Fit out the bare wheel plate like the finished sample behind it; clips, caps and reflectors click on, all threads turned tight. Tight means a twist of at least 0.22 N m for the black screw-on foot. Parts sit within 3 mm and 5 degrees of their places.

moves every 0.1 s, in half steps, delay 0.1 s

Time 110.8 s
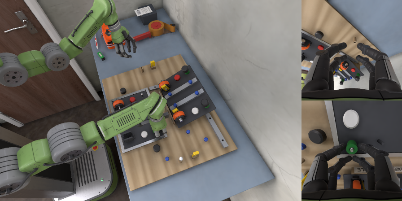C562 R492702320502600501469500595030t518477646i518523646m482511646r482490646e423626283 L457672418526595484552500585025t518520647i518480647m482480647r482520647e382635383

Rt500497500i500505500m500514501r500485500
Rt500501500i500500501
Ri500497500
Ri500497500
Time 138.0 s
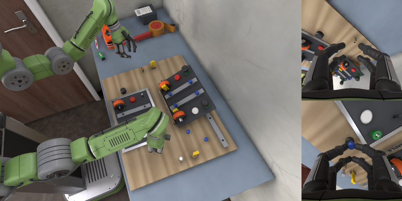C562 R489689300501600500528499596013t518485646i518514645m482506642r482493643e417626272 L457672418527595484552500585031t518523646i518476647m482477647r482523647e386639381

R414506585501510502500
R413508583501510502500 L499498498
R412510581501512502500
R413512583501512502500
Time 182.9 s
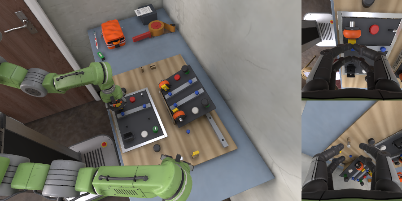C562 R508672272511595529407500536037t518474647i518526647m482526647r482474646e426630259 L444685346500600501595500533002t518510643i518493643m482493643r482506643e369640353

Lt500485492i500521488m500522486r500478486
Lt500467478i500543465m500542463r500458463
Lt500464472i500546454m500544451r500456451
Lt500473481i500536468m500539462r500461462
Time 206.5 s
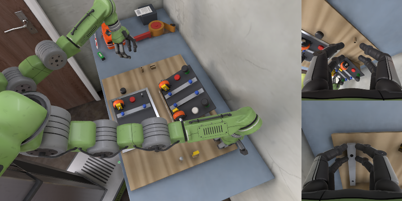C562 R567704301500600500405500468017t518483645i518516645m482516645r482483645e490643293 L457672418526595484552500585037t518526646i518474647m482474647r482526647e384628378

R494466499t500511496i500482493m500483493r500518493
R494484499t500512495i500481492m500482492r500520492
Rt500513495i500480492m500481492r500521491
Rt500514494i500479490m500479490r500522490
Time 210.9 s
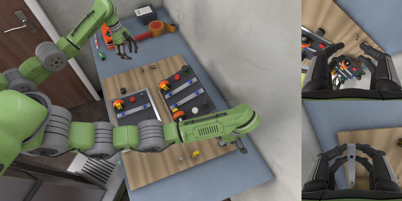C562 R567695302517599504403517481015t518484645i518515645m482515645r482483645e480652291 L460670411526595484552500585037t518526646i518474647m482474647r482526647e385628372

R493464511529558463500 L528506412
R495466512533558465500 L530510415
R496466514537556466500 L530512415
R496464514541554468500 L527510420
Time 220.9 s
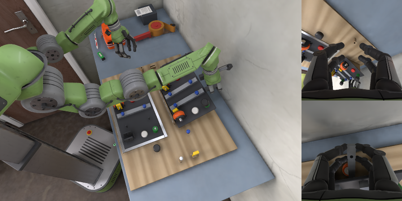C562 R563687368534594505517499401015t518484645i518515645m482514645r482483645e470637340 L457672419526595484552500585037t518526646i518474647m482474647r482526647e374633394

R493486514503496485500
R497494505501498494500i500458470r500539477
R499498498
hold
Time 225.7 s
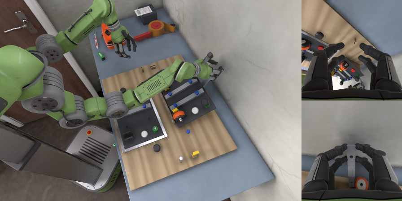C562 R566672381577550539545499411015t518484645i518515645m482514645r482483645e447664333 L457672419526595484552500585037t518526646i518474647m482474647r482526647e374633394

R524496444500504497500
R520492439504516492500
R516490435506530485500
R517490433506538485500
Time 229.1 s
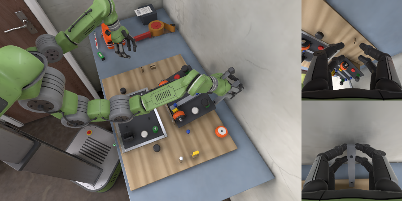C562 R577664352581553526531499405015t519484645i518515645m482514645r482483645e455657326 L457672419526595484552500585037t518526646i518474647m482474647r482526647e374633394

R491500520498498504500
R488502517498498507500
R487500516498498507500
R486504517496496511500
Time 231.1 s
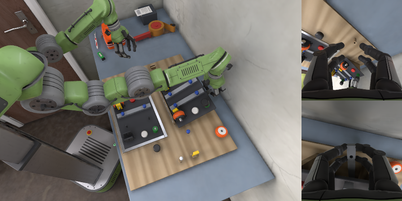C562 R563690365517598510553500415015t519484645i518515645m482514645r482483645e477630338 L457672419526595484552500585037t518526646i518474647m482474647r482526647e374633394

R495484525507514489500
R491490533507518489500
R490502535504520492500
R489518533500518497500
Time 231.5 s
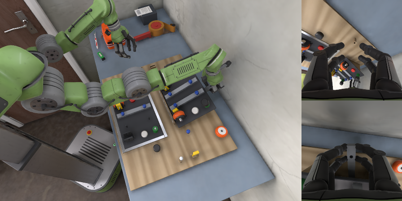C562 R562689370524596512544500410015t519484645i518515645m482514645r482483645e474633339 L457672419526595484552500585037t518526646i518474647m482474647r482526647e374633394

R489526530500516503500
R490528522499512506500
R490522516498508504500
R492512506
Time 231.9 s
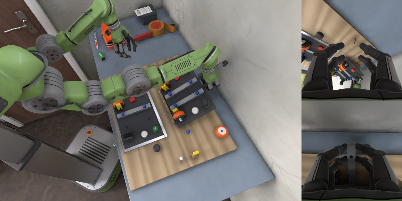C562 R561695376523597508534500406015t519484645i518515645m482514645r482483645e473634344 L457672419526595484552500585037t518526646i518474647m482474647r482526647e374633394

R494500502
hold
hold
hold
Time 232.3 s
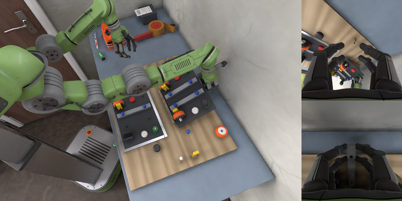C562 R560695376523597508534500406015t519484645i518515645m482514645r482483645e473634344 L457672419526595484552500585037t518526646i518474647m482474647r482526647e374633394

R486494524502494499500
R477494548502490499500
R474502553498490504500
R477512538496494511500
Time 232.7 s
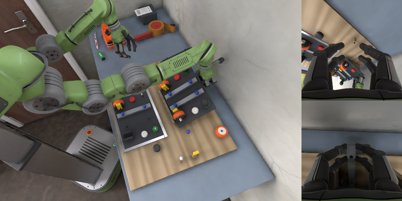C562 R558695382523597510538500408015t519484645i518515645m482514645r482483645e472634346 L457672419526595484552500585037t518526646i518474647m482474647r482526647e374633394

R485510520496496508500
R494504505498498504500
hold
hold
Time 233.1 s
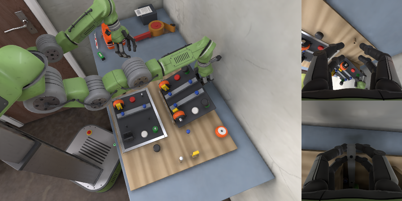C562 R556697386518598508540500409015t519484645i518515645m482514645r482483645e474631350 L457672419526595484552500585037t518526646i518474647m482474647r482526647e374633394

hold
hold
hold
R493498504500502500500
R491496508502504499500
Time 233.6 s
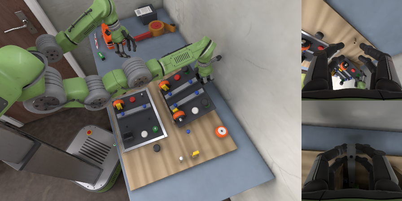C562 R556697386518598508540500409015t519484645i518515645m482514645r482483645e474631350 L457672419526595484552500585037t518526646i518474647m482474647r482526647e374633394

R495486504504508492500
R505474496506512485500
R509472495506510482500
R511468501509504480500
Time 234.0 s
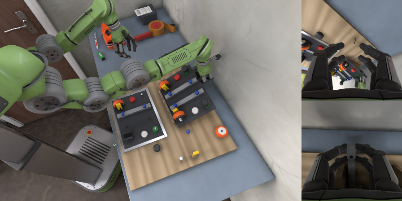C562 R556695387523597509536500407015t519484645i518514645m482514645r482483645e471634349 L457672419526595484552500585037t518526646i518474647m482474647r482526647e374633394

R507462502510500471500
R500454500512500464500
R490454498513502463500
R486458496511502467500
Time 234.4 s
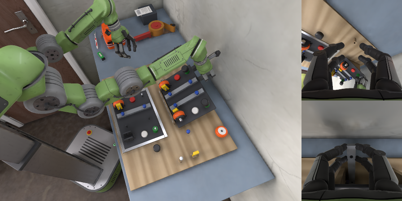C562 R559688388541590515534500406015t518484645i518514645m482514645r482483645e463642346 L457672419526595484552500585037t518526646i518474647m482474647r482526647e374633394

R489474496507500481500
hold
hold
hold
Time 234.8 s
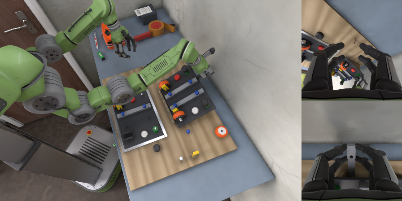C562 R558682387555582520534500406015t518484645i518514645m482514645r482483645e455648343 L457672419526595484552500585037t518526646i518474647m482474647r482526647e374633394

hold
hold
hold
hold
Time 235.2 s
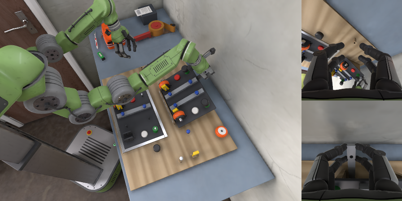C562 R558682387554582519534500406015t518484645i518514645m482514645r482483645e455648343 L457672419526595484552500585037t518526646i518474647m482474647r482526647e374633394

hold
hold
hold
hold
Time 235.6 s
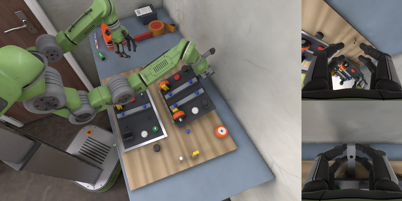C562 R558682387554582519534500406015t518484645i518514645m482514645r482483645e455648343 L457672419526595484552500585037t518526646i518474647m482474647r482526647e374633394

R504500492499502506500
R511506485497502513500
R521524488492502525500
R523538496487502534500
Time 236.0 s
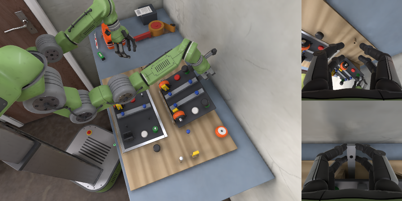C562 R559683386551584518534500406015t518484645i518515645m482514645r482483645e458646343 L457672419526595484552500585037t518526646i518474647m482474647r482526647e374633394

R514526501491500526500
R501506502496500511500
hold
R493492498
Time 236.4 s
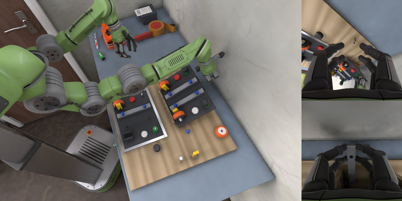C562 R562690386536592513533500406015t518484645i518515645m482514645r482483645e468637346 L457673419526595484552500585037t518526646i518474647m482474647r482526647e374633394

hold
hold
hold
hold
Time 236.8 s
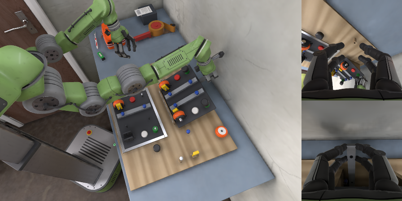C562 R562689385536592513533500406015t518484645i518515645m482514645r482483645e468637346 L457672419526595484552500585037t518526646i518474647m482474647r482526647e374633394

R478480495504504489500
R460464492506506479500
R452464496508508478500
R463470502506506482500
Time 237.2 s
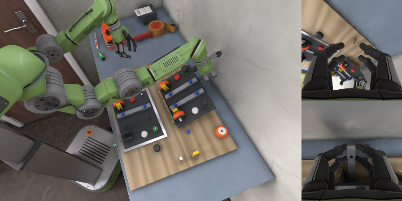C562 R558685385545588514530500405015t518484645i518515645m482514645r482483645e458644344 L457672419526595484552500585037t518526646i518474647m482474647r482526647e374633394

R472482507504506486500
R482488510501504489500i501458471m501461475r501539476
R487494506501502494500i501458471m501461475r501539476
Ri501458471m501461475r501539476
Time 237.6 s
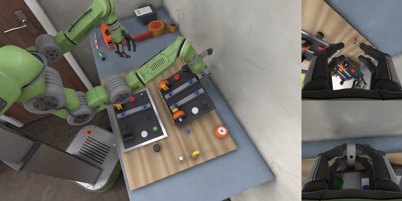C562 R553682386554583515527499404015t518484645i518515645m482514645r482483645e452648343 L457672419526595484552500585037t518526646i518474647m482474647r482526647e374633394

R496496498i501458471m501461475r501539476
Ri501458471m501461475r501539476
Ri501458471m501461475r501539476
Ri501458471m501461475r501539476
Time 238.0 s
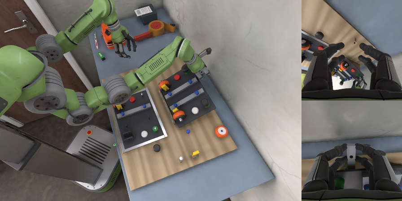C562 R553682386554583515527500404015t518484645i518515645m482514645r482483645e452648343 L457672419526595484552500585037t518526646i518474647m482474647r482526647e374633394

Ri501458471m501461475r501539476
Ri501458471m501461475r501539476
Ri501458471m501461475r501539476
R500498500502500496500i501458471m501461475r501539476
R500498500501500492500i501458471m501461475r501540476
R498490501503500482500i501458471m501461475r501540476
R496476501507500474500i501458471m501461475r501539476
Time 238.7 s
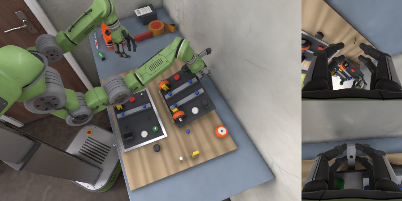C562 R553682387556582515527499404015t518484645i518515645m482514645r482483645e451649343 L457672419526595484552500585037t518526646i518474647m482474647r482526647e374633394

R498468501509500467500i501458471m501461475r501539476
R503468503510500465500i501458471m501461475r501539476
R519480507506500476500t499531482i501458471m501461475r501540476
R536490512i501458471m501461475r501540476
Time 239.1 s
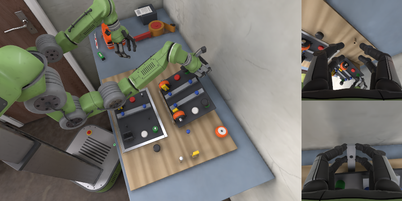C562 R554676387571568519527499404015t518484645i518515645m482514645r482483645e444655340 L457672419526595484552500585037t518526646i518474647m482474647r482526647e374633394

R544496515i501458471m501461475r501539476
R537498513i501458471m501461475r501539476
R526496509502500499500i501458471m501461475r501539476
R517492504502500496500i501458471m501461475r501539476
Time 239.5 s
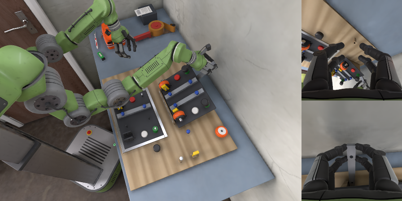C562 R563675390574564519527499404015t518484645i518514645m482514645r482483645e451653343 L457672419526595484552500585037t518526646i518474647m482474647r482526647e374633394

R507492502
hold
hold
hold
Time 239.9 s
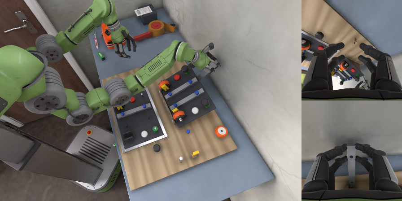C562 R565675391575563520527499404015t518484645i518514645m482514645r482483645e451652343 L457672419526595484552500585037t518526646i518474647m482474647r482526647e374633394

R492492494502498499500
R487486487502496496500
R487486482502496493500
R492488484504496492500
R494492484505494491500
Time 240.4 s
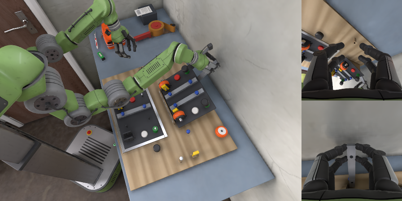C562 R564673389576561522528499404015t518484645i518514645m482514645r482483645e449654341 L457672419526595484552500585037t518526646i518474647m482474647r482526647e374633394

R494494484504494489500
R494494487503494487500
R495492488504492486500
R495492491505492488500
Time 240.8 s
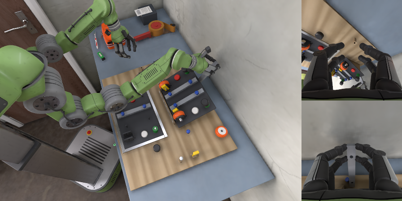C562 R563672386579555527532499405015t518484645i518514645m482514645r482483645e446658338 L457672419526595484552500585037t518526646i518474647m482474647r482526647e374633394

R495494494505492488500
R496496498505492488500
R497496500505494488500
hold
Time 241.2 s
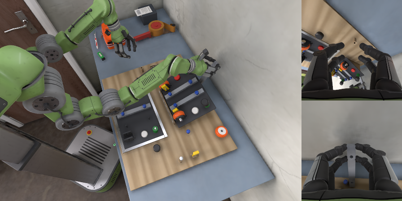C562 R563671386582547533538499407015t518484645i518514645m482514645r482483645e443661335 L457672419526595484552500585037t518526646i518474647m482474647r482526647e374633394

hold
hold
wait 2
R496498508
R495498519500496500500
